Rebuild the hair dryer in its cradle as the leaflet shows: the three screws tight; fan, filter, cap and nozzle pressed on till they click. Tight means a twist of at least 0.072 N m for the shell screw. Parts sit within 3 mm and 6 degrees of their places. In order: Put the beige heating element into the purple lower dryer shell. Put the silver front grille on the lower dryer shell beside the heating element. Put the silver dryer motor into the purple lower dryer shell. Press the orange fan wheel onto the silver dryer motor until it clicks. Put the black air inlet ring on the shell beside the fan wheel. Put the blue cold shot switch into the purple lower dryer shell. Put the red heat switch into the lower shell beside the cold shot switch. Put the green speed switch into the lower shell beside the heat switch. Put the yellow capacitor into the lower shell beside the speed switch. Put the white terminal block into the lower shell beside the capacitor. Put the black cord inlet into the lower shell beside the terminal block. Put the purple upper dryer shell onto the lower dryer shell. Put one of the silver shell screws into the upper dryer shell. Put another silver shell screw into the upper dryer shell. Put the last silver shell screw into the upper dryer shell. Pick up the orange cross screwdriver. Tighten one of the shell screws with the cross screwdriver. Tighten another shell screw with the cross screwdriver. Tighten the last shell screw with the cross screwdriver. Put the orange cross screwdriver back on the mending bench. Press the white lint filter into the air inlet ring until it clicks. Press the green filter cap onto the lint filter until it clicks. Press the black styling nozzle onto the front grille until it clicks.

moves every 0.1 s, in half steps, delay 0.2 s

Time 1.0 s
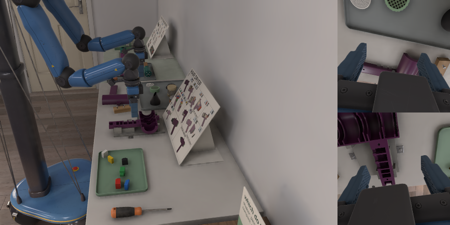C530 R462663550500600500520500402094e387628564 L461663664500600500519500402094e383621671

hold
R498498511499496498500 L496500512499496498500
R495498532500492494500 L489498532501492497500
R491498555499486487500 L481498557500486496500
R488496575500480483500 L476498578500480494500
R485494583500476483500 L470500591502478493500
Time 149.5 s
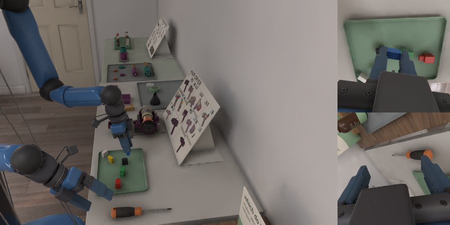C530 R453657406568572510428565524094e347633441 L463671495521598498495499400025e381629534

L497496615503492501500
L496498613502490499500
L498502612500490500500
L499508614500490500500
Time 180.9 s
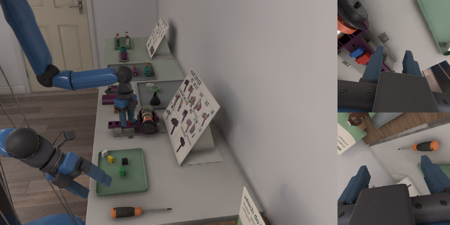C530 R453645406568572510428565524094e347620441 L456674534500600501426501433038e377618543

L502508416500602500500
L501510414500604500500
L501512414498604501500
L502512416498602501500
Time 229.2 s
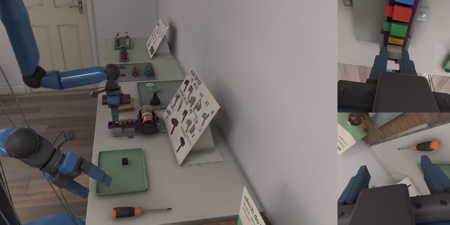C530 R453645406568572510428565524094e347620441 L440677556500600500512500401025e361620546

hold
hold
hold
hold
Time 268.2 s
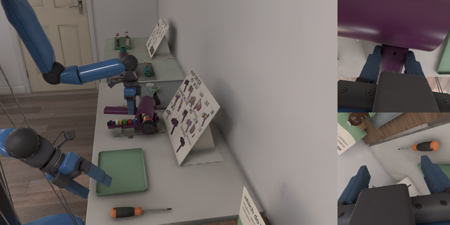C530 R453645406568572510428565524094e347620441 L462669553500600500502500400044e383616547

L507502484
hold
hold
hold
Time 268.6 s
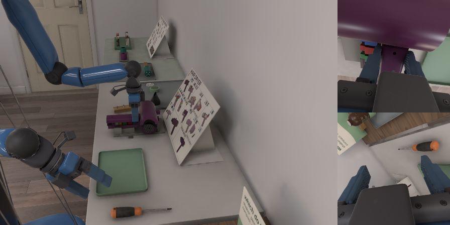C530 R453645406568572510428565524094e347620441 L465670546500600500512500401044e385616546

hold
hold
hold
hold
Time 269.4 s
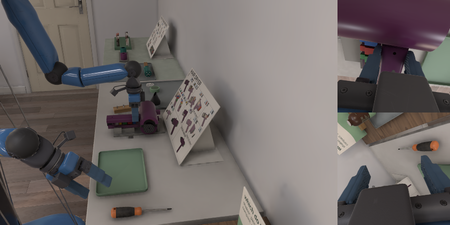C530 R453645406568572510428565524094e347620441 L465670546500600500512500401044e385616546

hold
hold
hold
hold
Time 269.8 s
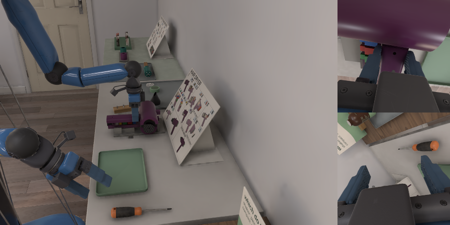C530 R453645406568572510428565524094e347620441 L465670546500600500512500401044e385616546

hold
hold
hold
hold
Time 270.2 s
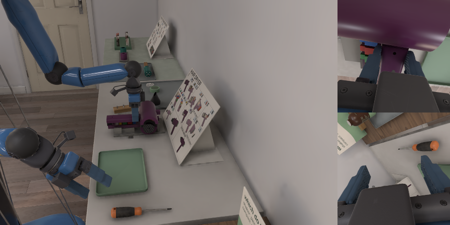C530 R453645406568572510428565524094e347620441 L465670546500600500512500401044e385616546

hold
hold
hold
hold
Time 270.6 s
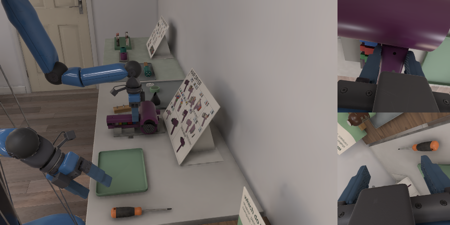C530 R453645406568572510428565524094e347620441 L465670546500600500512500401044e385616546

hold
hold
hold
hold
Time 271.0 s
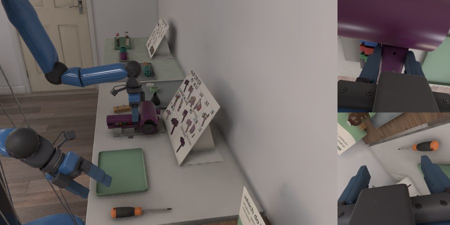C530 R453645406568572510428565524094e347620441 L465670546500600500512500401044e385616546

hold
hold
hold
hold
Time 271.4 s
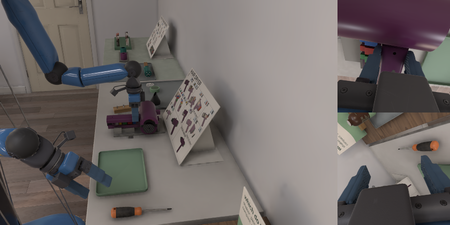C530 R453645406568572510428565524094e347620441 L465670546500600500512500401044e385616546

hold
hold
hold
hold
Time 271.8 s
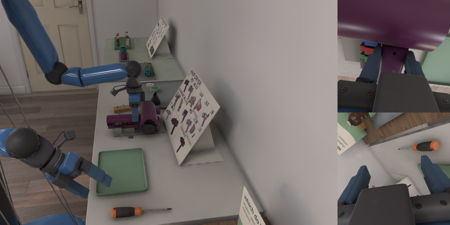C530 R453645406568572510428565524094e347620441 L465670546500600500512500401044e385616546

hold
hold
hold
hold
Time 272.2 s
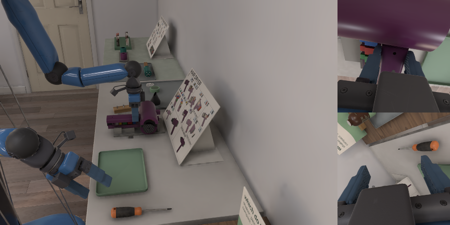C530 R453645406568572510428565524094e347620441 L465670546500600500512500401044e385616546

hold
hold
hold
L499498503
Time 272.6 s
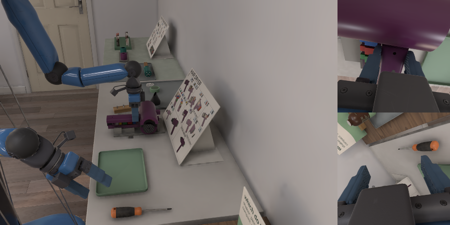C530 R453645406568572510428565524094e347620441 L465670546500600500512500401044e385616546

L498498507
L497500510
L498500511
L498498511
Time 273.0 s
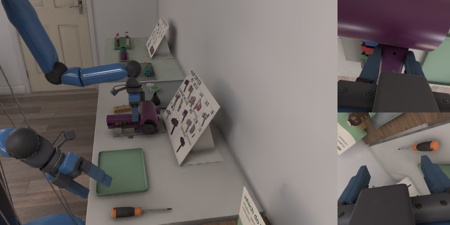C530 R453645406568572510428565524094e347620441 L464670547500600500512500401044e384616546

L500498511499500498500
L499500509
L497500510
L498498511
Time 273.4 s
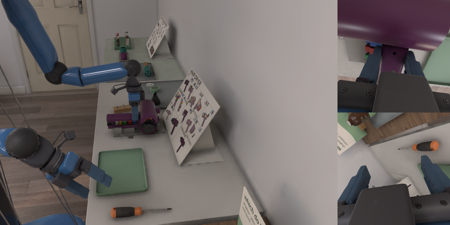C530 R453645406568572510428565524094e347620441 L464670549501600500512500401044e384616547

L499498513
L500500511
L500500511
L498500511
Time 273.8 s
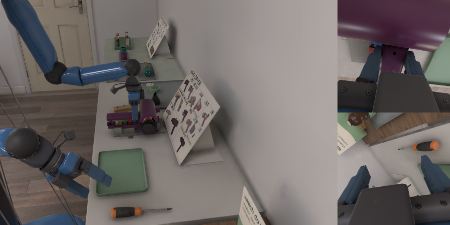C530 R453645406568572510428565524094e347620441 L464670552501600500512500401044e384616548

L498498511
L497498510
L497500510
L498500511
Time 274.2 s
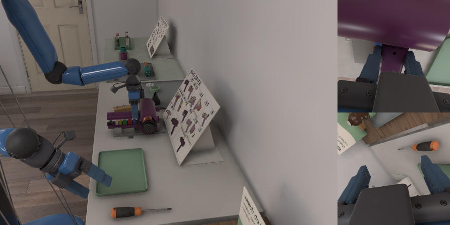C530 R453645406568572510428565524094e347620441 L464670554501600500512500401044e383616548

L500500511
L500500511
L498502511
L499504509
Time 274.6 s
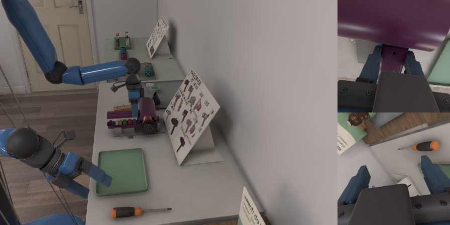C530 R453645406568572510428565524094e347620441 L463671557501600500512500401044e383616549

L498506505
L499508503
L498510501
L500510500
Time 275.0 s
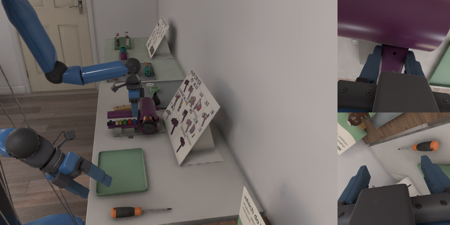C530 R453645406568572510428565524094e347620441 L463672558501600500512500401044e383616549

L500510500
L500508500
L500508500
L500510500
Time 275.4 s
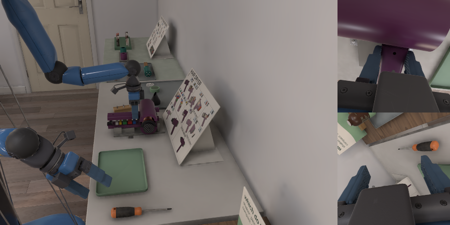C530 R453645406568572510428565524094e347620441 L463675558501600500512500401044e383616549

L500510500
L500510500
L498510501
L498508501
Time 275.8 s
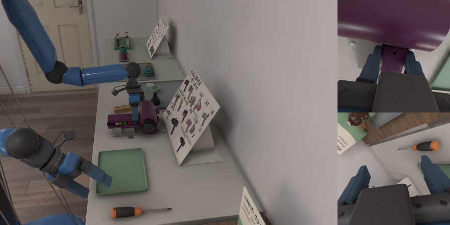C530 R453645406568572510428565524094e347620441 L463677559501600500512500401044e383616549

L500510500
L499510498
L499510498
L500510500
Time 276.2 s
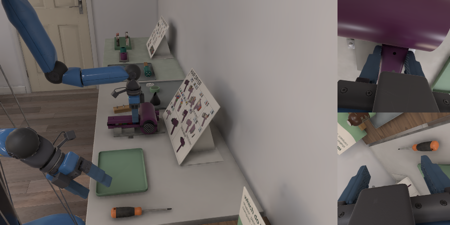C530 R453645406568572510428565524094e347620441 L463679559501600500512500401044e383616549

L500508500
L500506500
L500504500499500498500
hold
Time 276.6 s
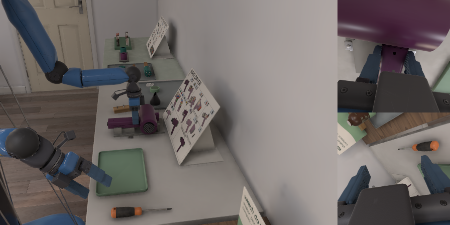C530 R453645406568572510428565524094e347620441 L463681558501600500512500401044e384616549

hold
L500500500500500500500
hold
hold
hold
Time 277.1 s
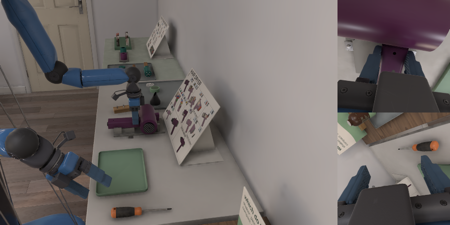C530 R453645406568572510428565524094e347620441 L463682558500600501512501401044e384616549

L500500500500500500514
L500500500500500500512
hold
hold
hold
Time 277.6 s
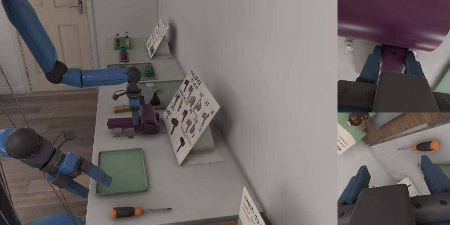C530 R453645406568572510428565524094e347620441 L463682558500600501512501401050e384616549

hold
L500496500
L498486501499500498500
L498474501
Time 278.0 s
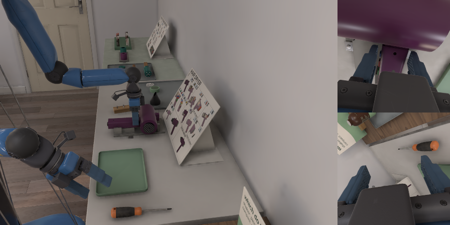C530 R453645406568572510428565524094e347620441 L463681558501600501512501401056e384616549

L498466501
L497462499
L497464499
L500472500
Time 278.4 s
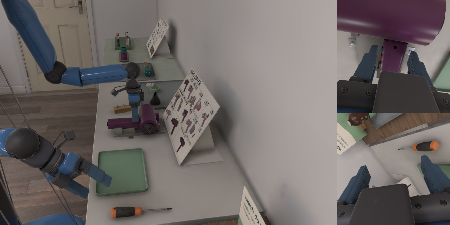C530 R453645406568572510428565524094e347620441 L463674559502600500512500401056e382616549

hold
L500496500
hold
hold
